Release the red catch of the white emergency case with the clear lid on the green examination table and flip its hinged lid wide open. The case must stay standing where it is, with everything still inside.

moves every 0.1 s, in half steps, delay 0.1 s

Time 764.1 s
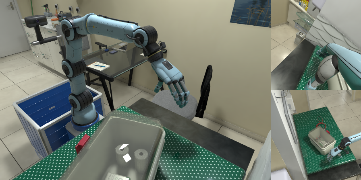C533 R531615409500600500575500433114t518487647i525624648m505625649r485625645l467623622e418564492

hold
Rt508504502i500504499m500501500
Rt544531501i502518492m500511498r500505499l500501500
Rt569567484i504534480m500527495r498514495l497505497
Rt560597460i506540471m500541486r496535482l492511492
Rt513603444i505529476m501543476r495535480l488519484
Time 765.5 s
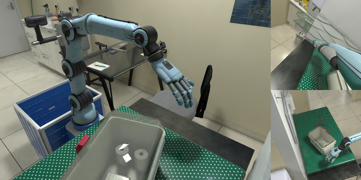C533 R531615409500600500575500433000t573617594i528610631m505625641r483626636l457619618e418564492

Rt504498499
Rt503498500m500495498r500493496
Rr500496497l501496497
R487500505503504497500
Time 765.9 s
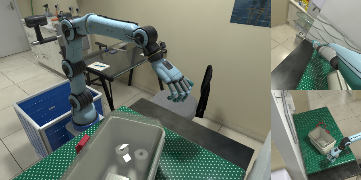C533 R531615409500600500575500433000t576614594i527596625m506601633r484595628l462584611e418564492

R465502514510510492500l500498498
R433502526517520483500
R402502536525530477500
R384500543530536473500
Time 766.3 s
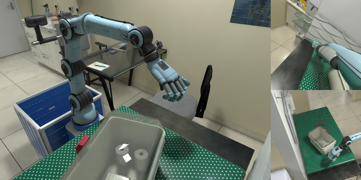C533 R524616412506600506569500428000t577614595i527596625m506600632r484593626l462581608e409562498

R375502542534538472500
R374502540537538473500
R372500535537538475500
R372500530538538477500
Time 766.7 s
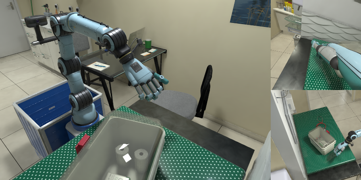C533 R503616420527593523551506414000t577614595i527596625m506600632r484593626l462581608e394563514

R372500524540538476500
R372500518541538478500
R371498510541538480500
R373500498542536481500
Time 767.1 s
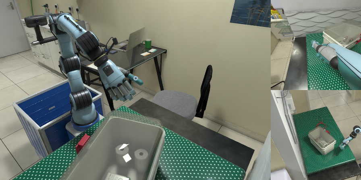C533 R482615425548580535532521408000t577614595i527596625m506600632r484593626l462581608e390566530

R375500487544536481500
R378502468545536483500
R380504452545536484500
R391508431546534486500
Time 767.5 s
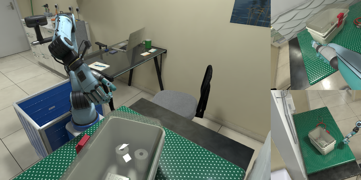C533 R461615422566563541515542411000t577614595i527596625m506600632r484593626l462581608e398566533

R405510410547534488500
R425512390549534487500
R445512375549534489500
R466514363549534489500
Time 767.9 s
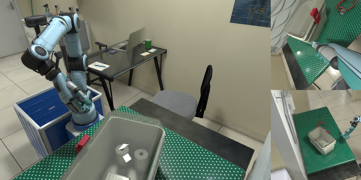C533 R446615406580545541502565424000t577614595i527596625m506600632r484593626l462581608e403563513

R483514356548534492500
R496514353548536492500
R507516353549536494500
R515516357549534494500
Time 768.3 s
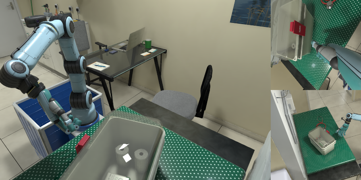C533 R443617381589530534491585448000t577614595i527596625m506600632r484593626l462581608e401564485

R522516363545532495500
R521516382540528497500
R517514405532524498500
R511510434521518498500
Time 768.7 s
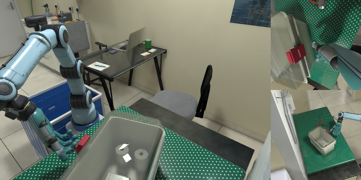C533 R447619358595521524485596475000t577614595i527596625m506600632r484593626l462581608e400569462

R507506457514512499500
R503504475
hold
R500500496502502499500
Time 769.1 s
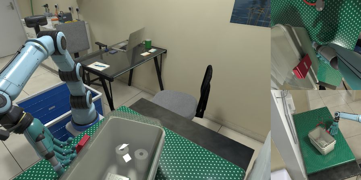C533 R448620350596519519484597484000t577614595i527596625m506600632r484593626l462581608e400572456

hold
hold
hold
R519506499
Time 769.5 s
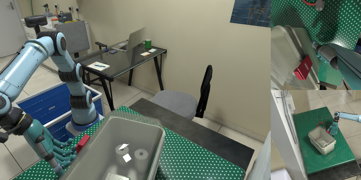C533 R449620349597518518484598485000t577614595i527596625m506600632r484593626l462581608e400572456

R535510497
R550514496500502500500
R552512495
R547504494
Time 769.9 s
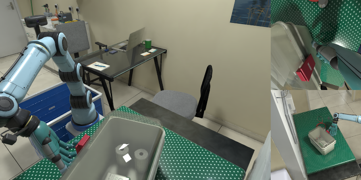C533 R456622349597518518484598485000t577614595i527596625m506600632r484593626l462581608e403572455

R536494493
R523486493
R513480495
R506478498
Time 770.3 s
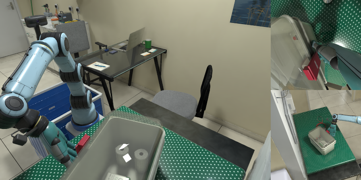C533 R461621348597518518484598485000t577614595i527596625m506600632r484593626l462581608e404573455

R502476499
R496482501499490498500
R489488504499480498500
R483492507497472499500t501499501i500497500
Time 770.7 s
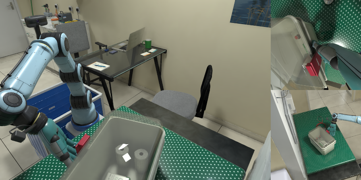C533 R460618348596518522485598485000t576615594i528598625m506600632r484593626l462581608e404573453

R481492507498468501500
R479492506498464501500t502498502i500495499
R479492506500466500500i499494499
R479494506500476500500t503497501
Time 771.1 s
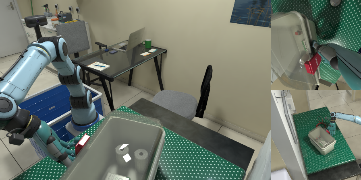C533 R456617350590519540488598482000t575615595i528595625m506600632r484593626l462581608e404577445

R480492508
R476482511499500498500
R474478510500508500500t500501500
R480480508500510500500t499501500i500500499
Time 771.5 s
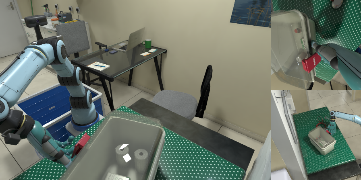C533 R452614352589518542489598481000t578612595i527594625m506600632r484593626l462581608e402577446

R489488504i500501499
hold
hold
R492484507500510500500i501501500
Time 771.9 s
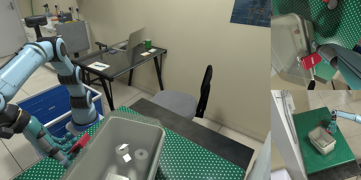C533 R451613352590518540488598482000t577613595i527595624m506600632r484593626l462581608e402576447

R484466513500520500500
R481442516499530498500i501501501
R488428513500532496500i500500501
R499410509501532491500
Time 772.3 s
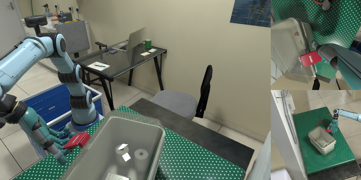C533 R449605353595517526487598484000t577613595i528597625m506600632r484593626l462581608e400571456

R511394502501532487500
R525384497502532482500
R536380493500532478500i499498500
R545378489498532477500
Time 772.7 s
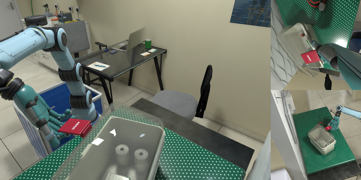C533 R452585352599508507493599486000t577613595i528596625m506600632r484593626l462581608e401568464

R553382482498532477500
R564386477496532478500
R573390474496532478500
R583400470493532477500i500499499
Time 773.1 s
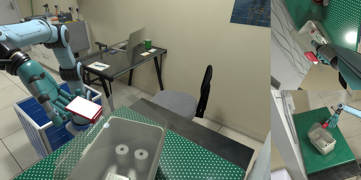C533 R463564348599495488503599485000t577613595i527596625m506600632r484593626l462581608e403566468

R590408467493530477500
R598420464493522477500
R601432461492512480500
R604446457492504480500
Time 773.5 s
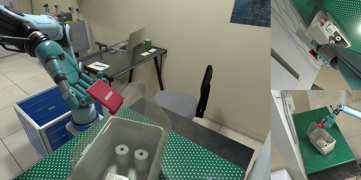C533 R479549341595482475513597480000t577613595i527595624m506600632r484593626l462581608e407567467

R607456456492502480500i501501501
R607468456492500480500
R604478459493500481500
R596490460493500481500
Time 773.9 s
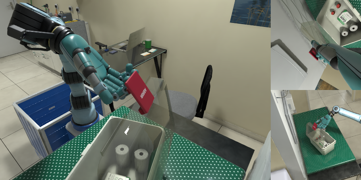C533 R498541334592470476524594476000t577613595i528596625m506600632r484593626l462581608e414571457

R588498466493502483500
R570504471495502487500
R556508478496500491500
R533506485498500494500
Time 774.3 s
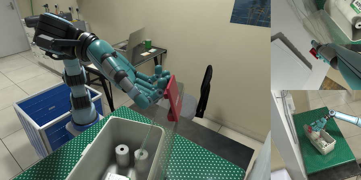C533 R511540329589462477532591473000t577613595i528596625m506600632r484593626l462581608e420574451

hold
hold
hold
hold
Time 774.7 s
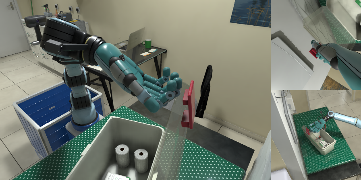C533 R513541328589461477533590473000t577613595i528596625m506600632r484593626l462581608e420575450

hold
R476500511
R449498522
R413494536
R392492542
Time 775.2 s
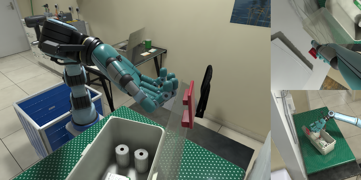C533 R507540330589460477533590472000t577613595i528596625m506600632r484593626l462581608e416572455

R382494544
R377490548
R380492549
R381492548
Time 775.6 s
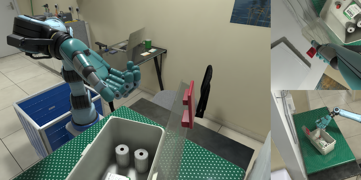C533 R487539338589460477533590473000t577613595i528596625m506600632r484593626l462581608e408567467

R400494541
R422494530
R455496517
R480498508
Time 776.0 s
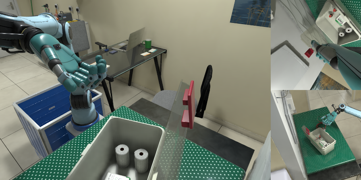C533 R470538345589460477533590473000t577613595i528596625m506600632r484593626l462581608e404565475

hold
hold
hold
hold
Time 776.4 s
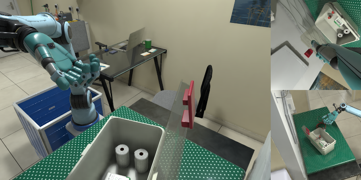C533 R468538345589461477533590473000t577613595i528596625m506600632r484593626l462581608e403565475

R500500500
hold
hold
hold
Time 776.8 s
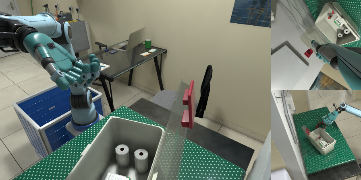C533 R468538345589461477533590473000t577613595i528596625m506600632r484593626l462581608e403565475

hold
hold
hold
hold
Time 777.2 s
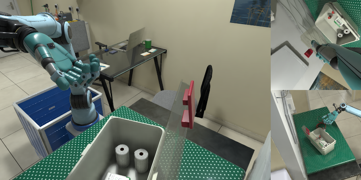C533 R468538345589461477533590473000t577613595i528596625m506600632r484593626l462581608e403565475

done
